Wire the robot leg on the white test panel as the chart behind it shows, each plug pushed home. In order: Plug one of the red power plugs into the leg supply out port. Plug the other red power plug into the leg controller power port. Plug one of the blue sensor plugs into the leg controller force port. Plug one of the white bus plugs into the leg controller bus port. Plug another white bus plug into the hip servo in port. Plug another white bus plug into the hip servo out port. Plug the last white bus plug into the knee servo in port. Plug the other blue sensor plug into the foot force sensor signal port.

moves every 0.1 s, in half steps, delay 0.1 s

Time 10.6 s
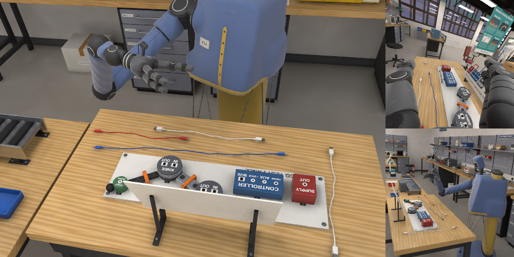C543 R475675500588507452455478414152t500408677i515590678m485590678e377756600

R504498500
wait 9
R502494501
R502488501e498490503
R504478500e500480504
R504466500e500470504
R504458500e498462503
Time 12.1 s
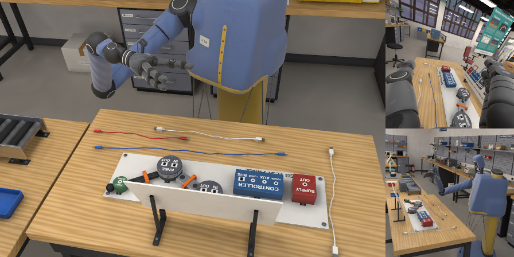C543 R475671500588507452455478414152t500408677i515590678m485590678e377754600

R503450502e497456501
R503448502e498454499
R503450499e498456499
R503460499e499464502
R504464500e500468504
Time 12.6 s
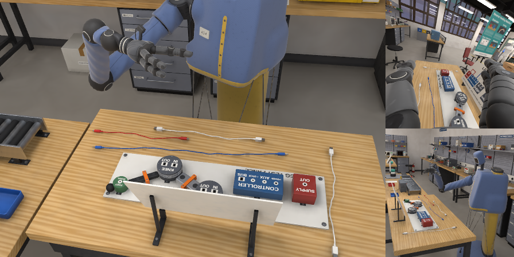C543 R475658500588507452455478414152t500408677i515590678m485590678e377741600

R504460500e500464504
R504456500e498460503
R503458502e498462503
R503462502e500466504
R503460499e500464504
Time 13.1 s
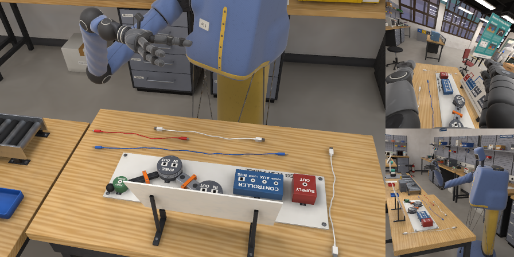C543 R475648500588507452455478414152t500408677i515590678m485590678e377730600

R504456500e499460502
R504458500e499464502
R504464500e500468504
R504460500e500464504
R503458502e500462504
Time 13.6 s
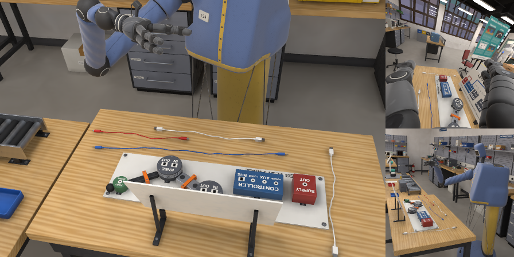C543 R475637500588507452455478414152t500408677i515590678m485590678e377720600

R503456502e498460503
R504458500e498462503
R504458500e498462503
R503460499e500464504
R503466499e500468507
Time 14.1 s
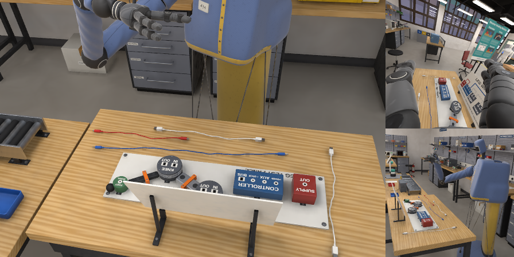C543 R475626500588507452455478414152t500408677i515590678m485590678e377709600

R504478500e499478509
R503488502e500492507
R503494502e501500503
Re499500502
hold
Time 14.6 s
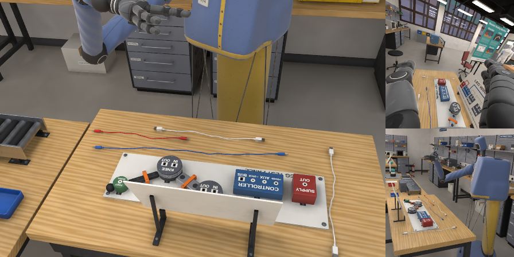C543 R475622500588507452455478414152t500408677i515590678m485590678e377704601

hold
hold
B499503500
B497509499
B495518498
B492527497
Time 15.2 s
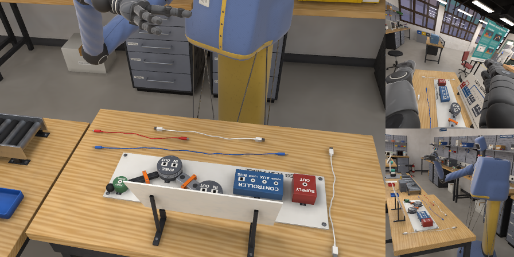C543 R477622499588506452454478414152t500408677i515590678m485590678e379703600

B489535496
B487543496
B485550495
B484556494
R503498499 B482560494
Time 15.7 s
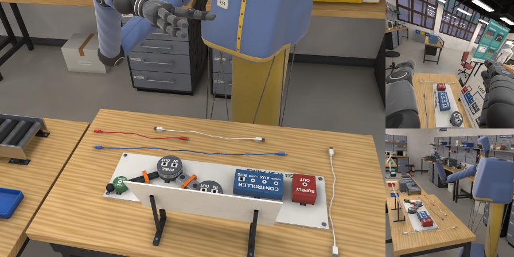C543 R500622490587507450453478415152t500408677i515590678m485590678e404703592

B481563494
B481564494
B481565494
B481564494
B482561494
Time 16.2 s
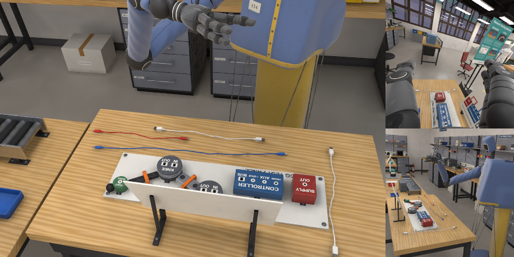C543 R527622478586507449451478416152t500408677i515590678m485590678e430703584

B483558494
B484553495
B486547495
B488540496
B490532497
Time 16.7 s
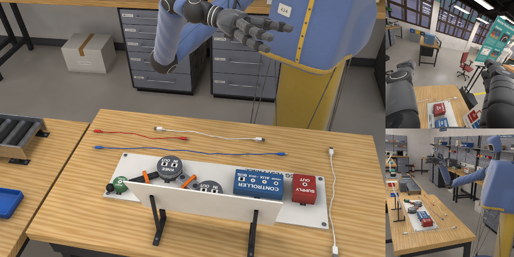C543 R554622467584507447449478417152t500408677i515590678m485590678e462703574

B493523498
B496514499
hold
hold
hold
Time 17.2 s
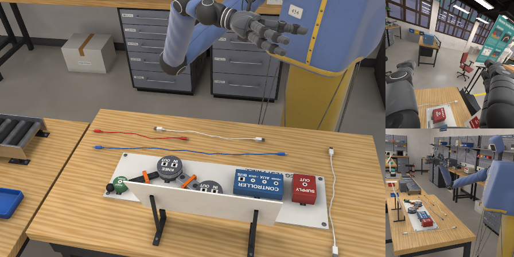C543 R559622464584507446449478417152t500408677i515590678m485590678e468704571

hold
hold
hold
hold
hold
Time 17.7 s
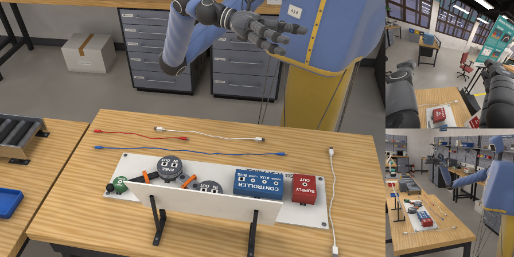C543 R559622464584507446449478417152t500408677i515590678m485590678e469703571

R482522511483494509500t500505500i500495500m500495500
R462548518467486518500t500512500i500488500m500488500
R451566518453480522500i500489500m500489500
R451576513445478524500t500510499i500490499m500490499
R457578507440478523500t500507499i500490499m500490499
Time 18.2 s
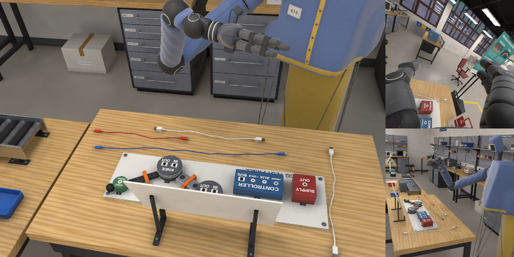C543 R550633468589504454463449423136t500420677i515578679m485578679e466708580

R464578502439478522500t500507500i500489500m500489500e473494551
R468576500440480521500t500506500i500488500m500488500e462474554
R466576499437482517500t500507500i500488500m500488500e464470546
R461574500438484515500t500507500i500488500m500488500
R458574501439486514500t500508500i500488500m500488500
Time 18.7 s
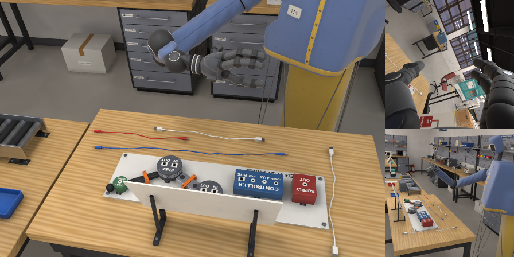C543 R539655469596499471488408462108t500431677i515561678m485561678e459707594

R449574508439486514500t500508500i500488500m500488500
R443574516439488514500t500509500i500488496m500488496
R431572523438492515500t500509500i500488491m500488491
R428570530443494516500t500510500i500487484m500487484
R426566533446494518500t500509500i500488486m500488486
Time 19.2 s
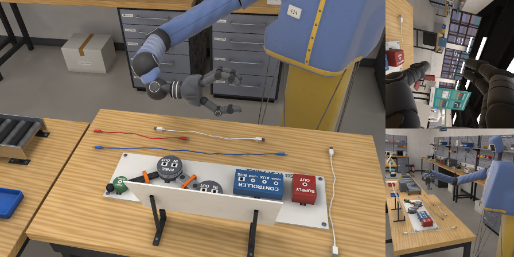C543 R522676473598498481501402520076t500443677i515541672m485541672e451696603

R428560533451494521500t500511494i500489491m500489491
R433554533458496522500t500512489i500490497m500490497
R433552536459498523500t500512485i500494499m500494499
R434552538462498526500t500513487i500495500m500495500
R432552542461498531500t500510492i500497500m500497500
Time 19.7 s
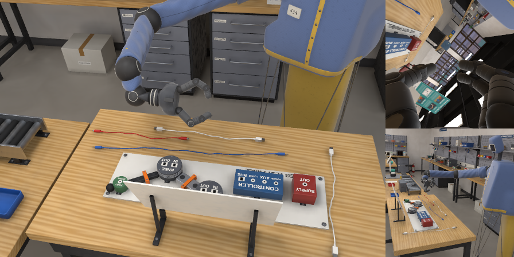C543 R501694483598508484516422560042t500462664i515526660m485526660e442675612

R432554546463496536500t500507497
R428558549462496545500t500505500
R427560550465494554500t500505500
R430562550468492560500
R439558546473488563500t500505499i500497499m500497499
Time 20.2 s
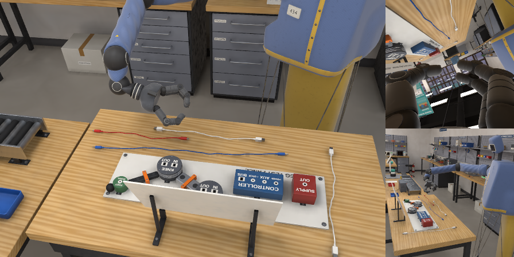C543 R480711496590539479537459583029t500473659i515524660m485524660e437650622

R447554541481486565500t500501500i500499500m500499500
R455552534489486567500t500503499i500497499m500497499
R461550528494484566500t500499500i500501500m500501500
R470552524499482566500
R483556518504482565500
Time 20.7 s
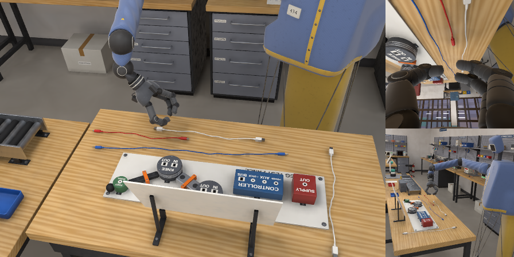C543 R465728506557580481538495592024t500476658i515522660m485522660e437632630

R504562509510480563500
R525564501515480562500
R539562492517484551500
R544558491513488537500
R535542495508492523500
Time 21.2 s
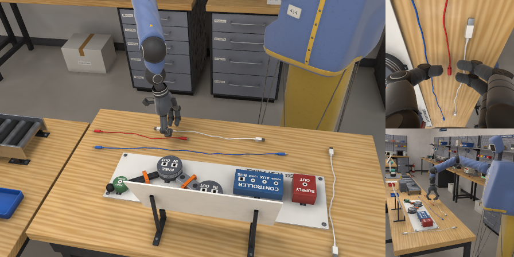C543 R467748508509600497521501598026t500475658i515523660m485523660e441623610

R518518497
R507500500
R506496501502500501500
R505496499
hold
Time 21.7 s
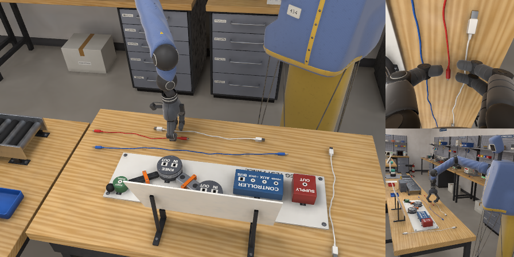C543 R469751508505600499519500598026t500475658i515523660m485523660e441624606

R505500499
R507502500
R508504498
R508506498500498500500
R510506499
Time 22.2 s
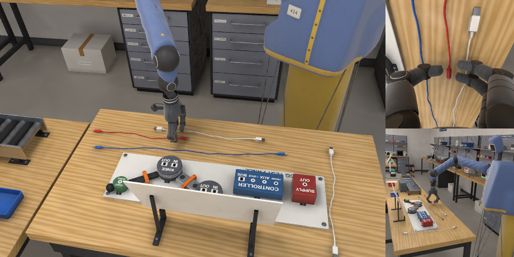C543 R470752507505600499519500598026t500475658i515523660m485523660e442624605

R510506499
R510506499500498500500
R510506499
R508506498
R508506498
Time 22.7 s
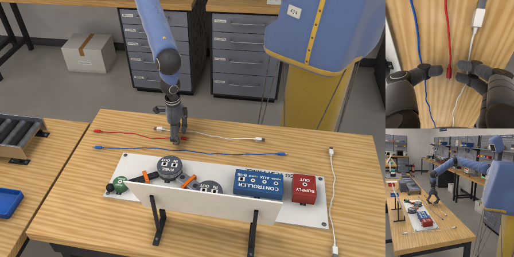C543 R472754507505600499518500598026t500475658i515523660m485523660e442626603

R510506499
R510506499
R510504499
R509504501
R509506501
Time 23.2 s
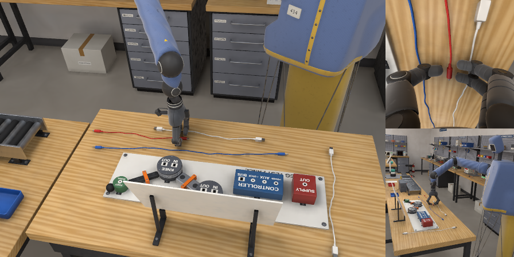C543 R474757506505600499518500598026t500475658i515523660m485523660e442627602

R508506498e501502494
R508506498
R509506501
R502496501
Rt500500501i500502502
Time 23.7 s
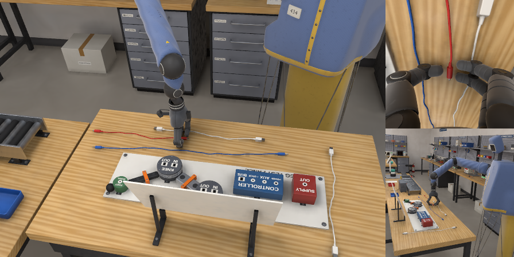C543 R475758506505600499518500598025t500475658i515522659m485523660e442627601

hold
Ri500501501
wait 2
Rt500504500i500497501m500496500
R502498501t500505500i500496500
R499498502t500505500i500495500m500495500
Rt500504500i500495500m500495500
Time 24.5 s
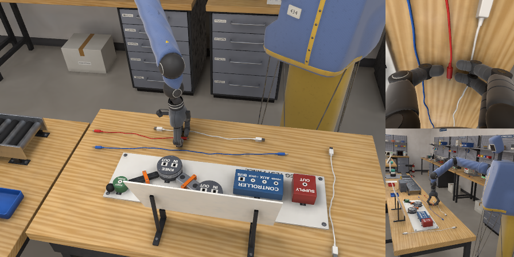C543 R475758506505600499518500598021t500478659i515521660m485521660e442627601

Rt500503500i500496500m500496500
Rt500503500i500496500m500495500
Rt500503500i500496500m500495500
Rt500504500i500496501
R503500499t500499500i500496501m500501500
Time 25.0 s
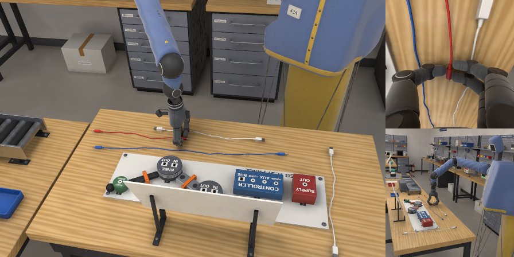C543 R474758506505600499518500598009t500483659i515515660m485514660e442627601

Ri500495500m500501500
Ri500495500
Ri500495500
Ri500495500
Rt500507497i500496498m500495498
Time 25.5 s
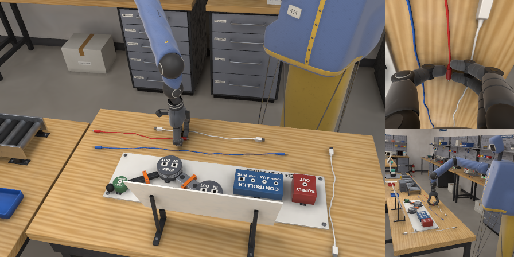C543 R474758506505600499518500598008t500482659i515510660m485514660e442627601

Rt500514493i500492495m500490495
Rt500519489i500488492m500485492
R502498501i500487492
hold
Rt500515491i500488493m500487493
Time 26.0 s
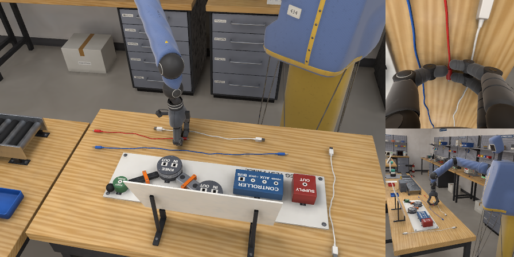C543 R474758506505600499518500598003t500485657i515508659m485513660e442627601

Rt500513493i500489494m500489494
Rt500510495i500491496m500491496
Rt500508496i500493497m500492497
Rt500506497i500495497m500494497
Rt500504498i500496498m500496498
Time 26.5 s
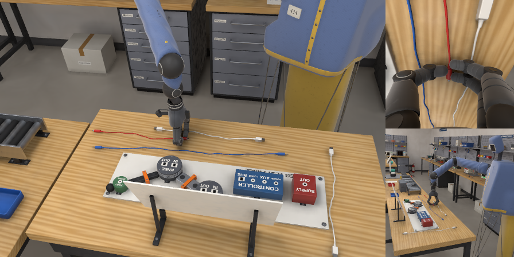C543 R474758506505600499518500598003t500485658i515509660m485513660e442627601

Rt500503499i500497499m500497499
hold
R503496499t500504498m500496498
R512472500497502501500t500505498i500496498m500495498
R523440497491506499500
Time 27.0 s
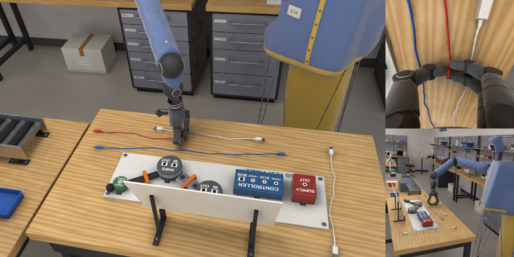C543 R474757506505600499518500598005t500484658i515509661m485513661e442627601

R532426497476520498500t500504498i500497498m500497498
R537428500462536494500
R546434501455544486500e478524635
R558440496452546479500e483540633
R570450494451546472500e490554626
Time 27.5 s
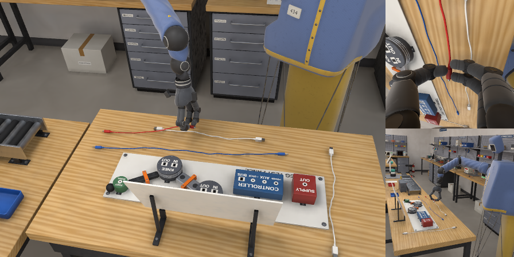C543 R484739505507594468546526585005t500484658i515510660m485514660e438626624

R582462494453544466500
R590470492456542456500
R595478492461540448500
R597484491468540440500
R600486490473538434500e507584557
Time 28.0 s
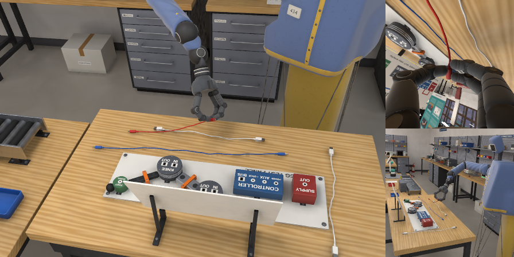C543 R508729502517570431585525546005t500484658i515510660m485514660e437643650

R599486488480534426500e510576535
R598486487490530421500e507570520
R593486487499528417500e508564502
R592488484508526414500
R593490482515522414500
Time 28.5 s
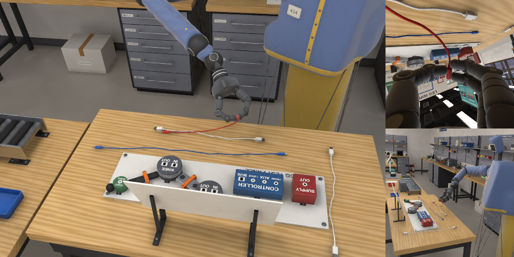C543 R534725498533546418591462515005t500484658i515509660m485514660e438661653

R593490479519520414500
R592492477523518416500e508554454
R595494476529516417500
R594494464533514418500
R592494449535512419500e519560419
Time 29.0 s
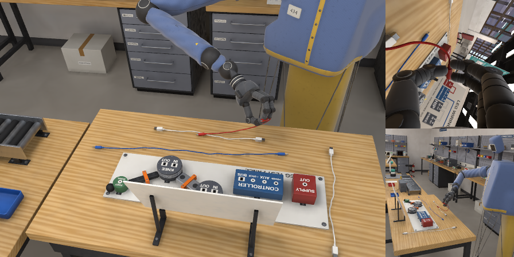C543 R559723492550532419535408485005t500484658i515509660m485514660e440676640

R584492430540510419500e521552406
R573492413541508420500e525548399
R552492398544504424500
R531492389545502426500
R513490381546498427500e533534418
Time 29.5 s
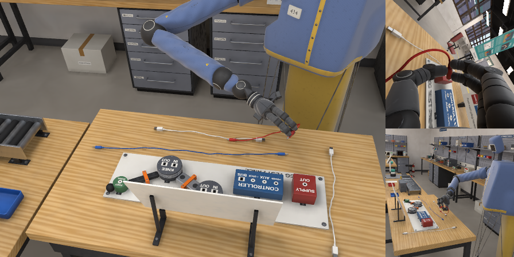C543 R578721468564519425464422449005t500484658i515509660m485514660e446690612

R502490376550494429500e534526416
R498500379551490435500e541532417
R504522389551488439500e552550421
R512540419542490450500e553558440
R520554456528492468500e544554463
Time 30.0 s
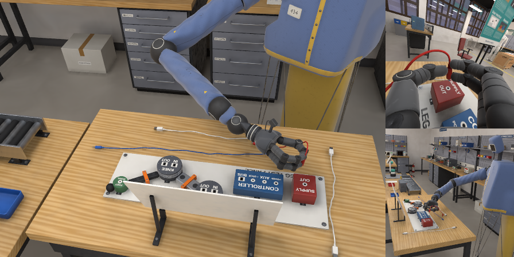C543 R580723437578507438439487422005t500484658i515509660m485514660e458700588

R519544483516496484500
R510518494506500494500
hold
hold
hold
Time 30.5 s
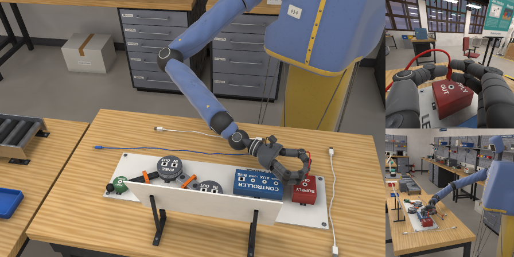C543 R582730433581504441441503419005t500484658i515509660m485514660e465708583

hold
hold
R504496500
hold
hold
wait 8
